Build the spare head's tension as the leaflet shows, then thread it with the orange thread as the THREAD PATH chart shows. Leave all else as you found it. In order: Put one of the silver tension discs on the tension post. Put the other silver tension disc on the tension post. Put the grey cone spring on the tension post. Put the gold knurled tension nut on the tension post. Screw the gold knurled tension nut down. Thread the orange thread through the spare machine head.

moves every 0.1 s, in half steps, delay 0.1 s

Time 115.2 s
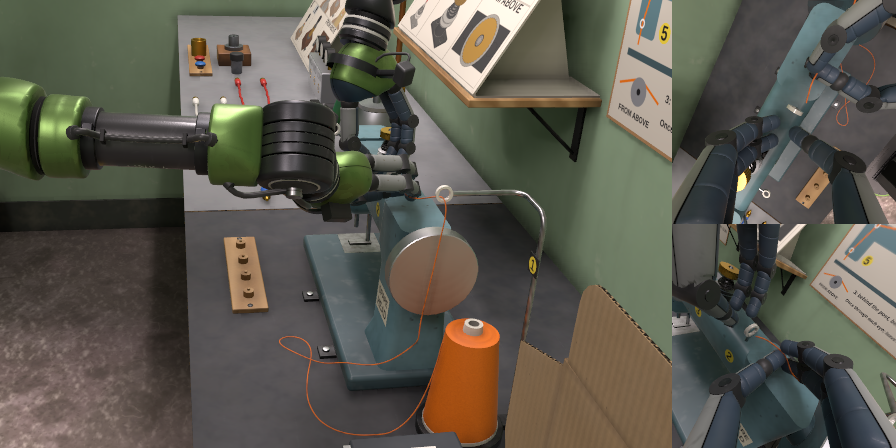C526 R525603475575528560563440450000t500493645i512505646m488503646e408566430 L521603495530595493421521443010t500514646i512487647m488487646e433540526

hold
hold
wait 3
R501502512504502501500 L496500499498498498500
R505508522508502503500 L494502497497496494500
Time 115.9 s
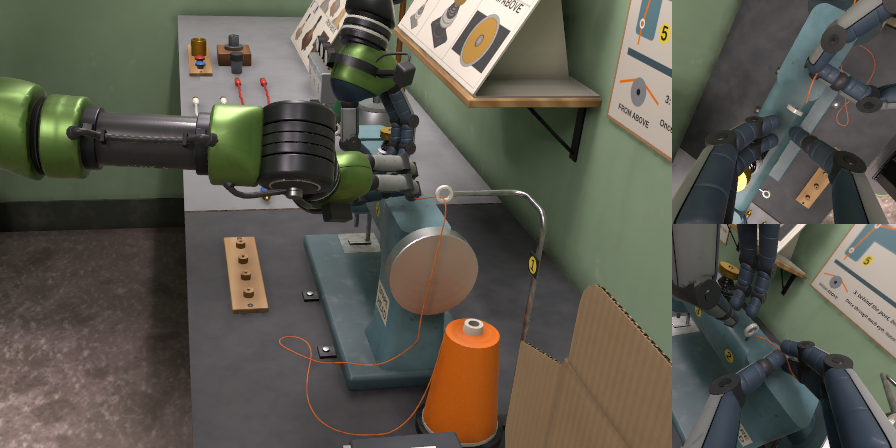C526 R525604476575528560563441449000t500493645i512505646m488503646e408566430 L521603495531595493421521442010t500514646i512487647m488487646e433540526

R501510526 L494504497495496493500
R493508525 L494506497495494491500
R487506524502500500500 L494506497493494491500
R485504524 L493504495495494491500
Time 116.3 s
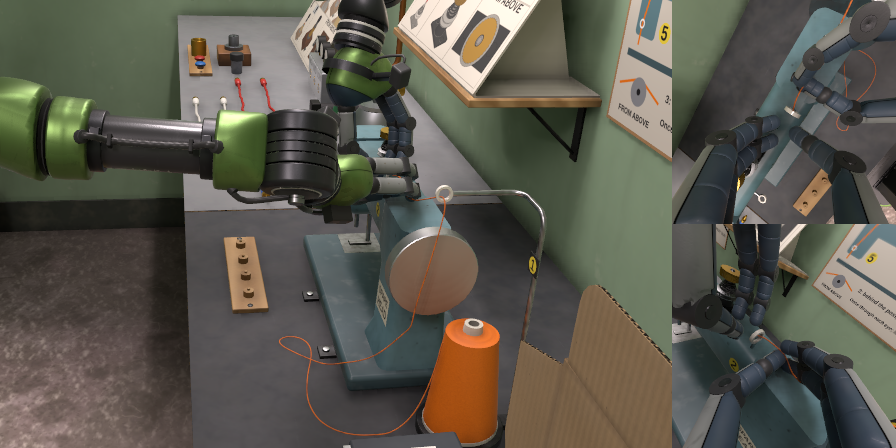C526 R525605480575527561563443448000t500493645i512505646m488503646e409566431 L520604494535593491424523440010t500514646i512487647m488487646e429544526

R486502520 L494504497495496493500
R488500518 L496502497
L496502499498498496500
R495500507
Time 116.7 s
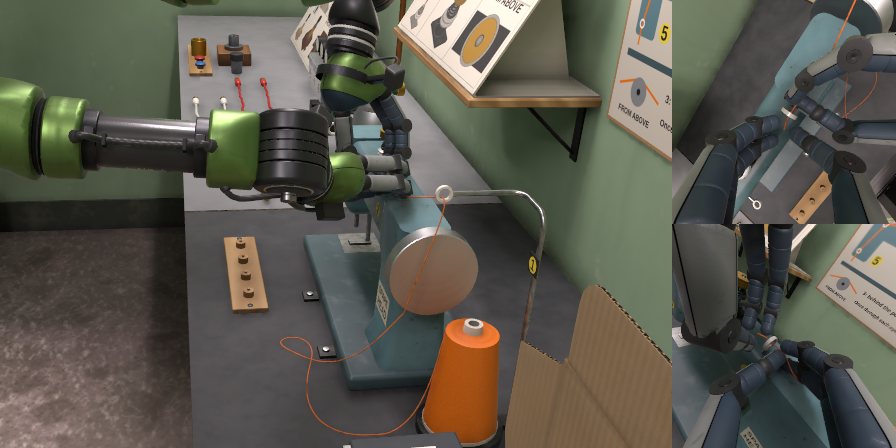C526 R523606483575526561563443447000t500493645i512505646m488503646e407567432 L520605493539592490426524437010t500514646i512487647m488487646e427546527

hold
hold
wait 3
L498496500t500495500i500506500m500505500
L500496502
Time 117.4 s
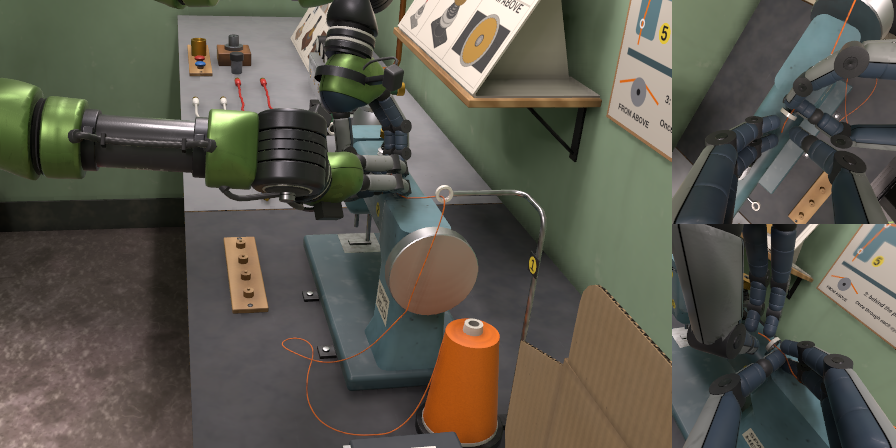C526 R523606483575526561563443447000t500493645i512505646m488503646e407567432 L520605493539592490426524437008t500513646i512488647m488488647e426546527

Lt500494500i500506500m500505500
Lt500494500i500505500m500505500
Lt500498499i500502499m500501499
Lt500497499i500503499m500502499
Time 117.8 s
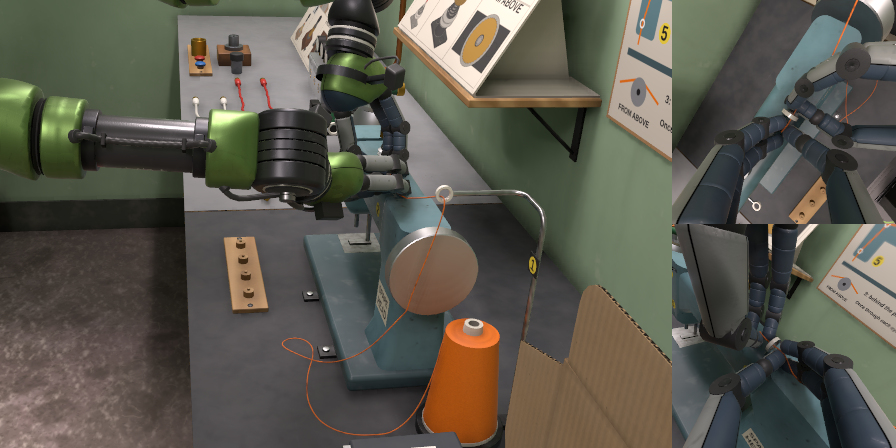C526 R523606483575526561563443447000t500493645i512505646m488503646e407567432 L520605493539592490426524437000t500506645i512495647m488494646e426546527

Li500503499m500502500
Lm500502500
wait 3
R500496500i500501500m500501500
Rt500497500i500504500m500504500
R501494496t500494500i500507500m500508500
R501492494t500493501i500507501m500508501
R497492490m500506501
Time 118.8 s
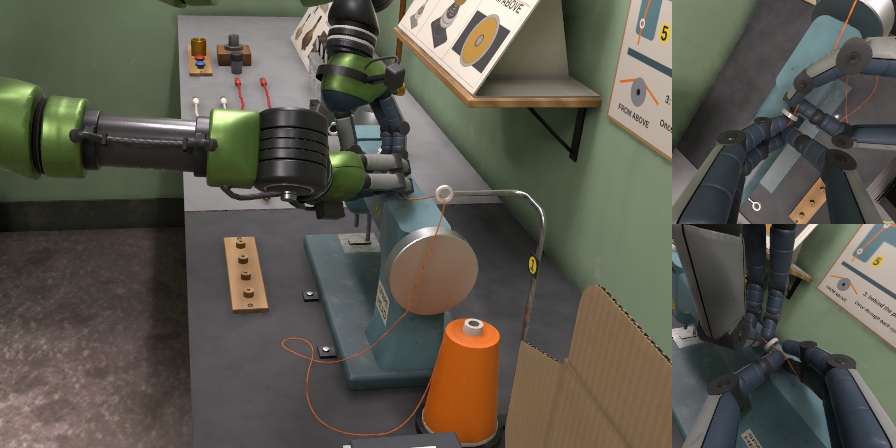C526 R524606483575526561563443447002t500489645i512509646m488508646e408567432 L520605493539592490426524437000t500506645i512495647m488495646e426546527

R490492487
R480492482i500501500m500502500
R473490479 L496494500
R467488478 L496484502
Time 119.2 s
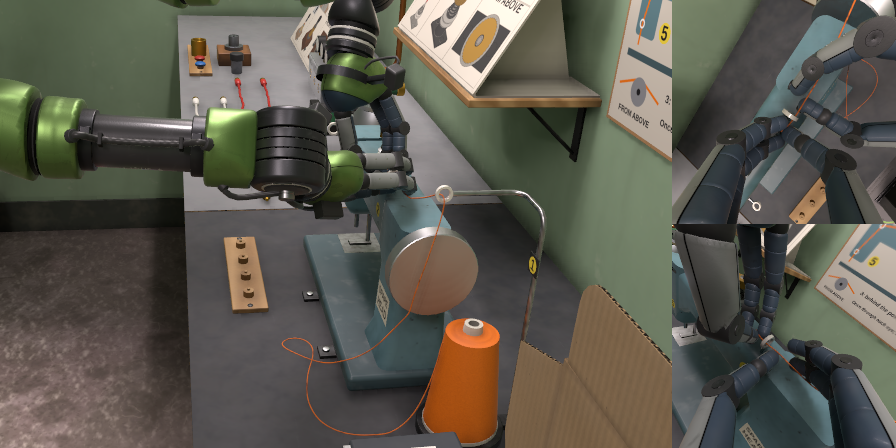C526 R522604480575526561563443447009t500486646i512513647m488513647e405567431 L520605493539592490426524437000t500506645i512495647m488495646e426546527

R461486479498500498500 L497470504498502498500
R463488491493500491500 L506460513497508492500
R467494506488500483500 L513454521496518486500
R472498522483498478500 L520452530493526479500
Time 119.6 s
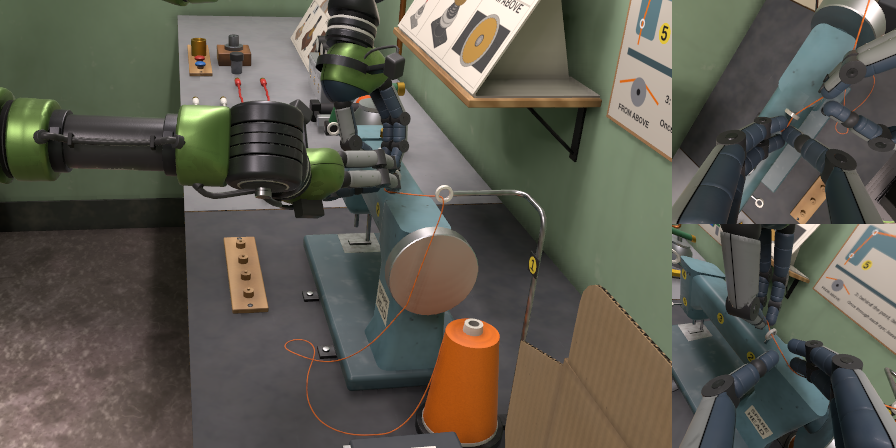C526 R516603477576526560561440449010t500486646i512513647m488513647e398569430 L521600494541591488425525439000t500506645i512495647m488495646e426547528

R477502529481498476500 L525456535493532475500
R480504533481498476500 L528462543490534471500
R482504532481498476500 L529470553492536471500
R480504533481496476500 L526480565493534473500
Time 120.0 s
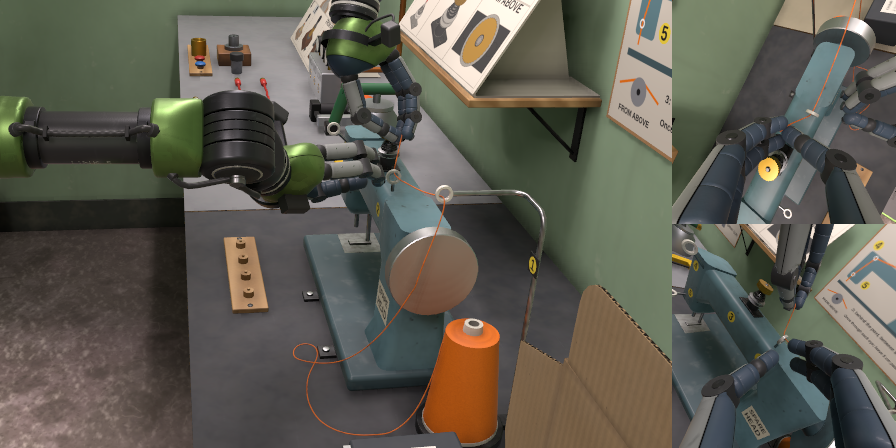C526 R513603482578522558553427457010t500486646i512513647m488513647e392569431 L526593500550583475419535452000t500506645i512495647m488495646e426547533

R482504532481498474500 L523492574493532475500
R482502532481498474500 L517508572494524481500
R482504532481498474500 L510526567496518484500
R482502532481498476500 L503540554
